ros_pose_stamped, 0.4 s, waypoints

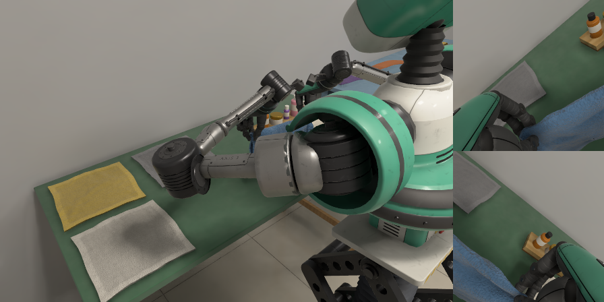R 426 -188 205, 0 0 -100, 100 -4 0, 0, tips 18 33 124, 24 48 125, 6 46 125, -10 43 56, -22 42 51. L 435 33 203, 0 0 -100, -100 4 0, 0, tips 18 -46 121, 24 -60 126, 5 -56 123, -10 -43 56, -22 -42 51. Base. Camera -206 618 694, 68 -51 -53, -62 -78 -4
right_pose: {position: {x: 0.4259, y: -0.1882, z: 0.2046}, orientation: {x: -0.720, y: -0.694, z: -0.001, w: 0.000}}
right_gripper: {position: 0.0000}
right_thumb: {thumb_x: 0.0183, thumb_y: 0.0332, thumb_z: 0.1238}
right_index: {index_x: 0.0243, index_y: 0.0484, index_z: 0.1251}
right_middle: {middle_x: 0.0060, middle_y: 0.0459, middle_z: 0.1247}
right_ring: {ring_x: -0.0102, ring_y: 0.0429, ring_z: 0.0557}
right_little: {little_x: -0.0220, little_y: 0.0419, little_z: 0.0510}
left_pose: {position: {x: 0.4348, y: 0.0328, z: 0.2033}, orientation: {x: -0.692, y: 0.722, z: 0.001, w: 0.001}}
left_gripper: {position: 0.0000}
left_thumb: {thumb_x: 0.0180, thumb_y: -0.0457, thumb_z: 0.1212}
left_index: {index_x: 0.0244, index_y: -0.0601, index_z: 0.1256}
left_middle: {middle_x: 0.0049, middle_y: -0.0558, middle_z: 0.1229}
left_ring: {ring_x: -0.0099, ring_y: -0.0434, ring_z: 0.0556}
left_little: {little_x: -0.0219, little_y: -0.0421, little_z: 0.0507}
base: {forward: 0.0000, left: 0.0000, turn_left: 0.000}

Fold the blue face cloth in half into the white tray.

right_pose: {position: {x: 0.4266, y: -0.1893, z: 0.2045}, orientation: {x: -0.721, y: -0.693, z: -0.002, w: 0.001}}
right_thumb: {thumb_x: 0.0194, thumb_y: 0.0667, thumb_z: 0.1085}
right_index: {index_x: 0.0180, index_y: 0.0320, index_z: 0.1169}
right_middle: {middle_x: 0.0039, middle_y: 0.0304, middle_z: 0.1153}
right_ring: {ring_x: -0.0106, ring_y: 0.0427, ring_z: 0.0558}
right_little: {little_x: -0.0214, little_y: 0.0413, little_z: 0.0513}
left_pose: {position: {x: 0.4352, y: 0.0335, z: 0.2033}, orientation: {x: -0.693, y: 0.721, z: 0.002, w: 0.001}}
left_thumb: {thumb_x: 0.0195, thumb_y: -0.0698, thumb_z: 0.1079}
left_index: {index_x: 0.0203, index_y: -0.0406, index_z: 0.1176}
left_middle: {middle_x: 0.0053, middle_y: -0.0457, middle_z: 0.1177}
left_ring: {ring_x: -0.0100, ring_y: -0.0429, ring_z: 0.0557}
left_little: {little_x: -0.0214, little_y: -0.0414, little_z: 0.0512}
base: {forward: -0.0093, left: -0.0752, turn_left: 0.000}
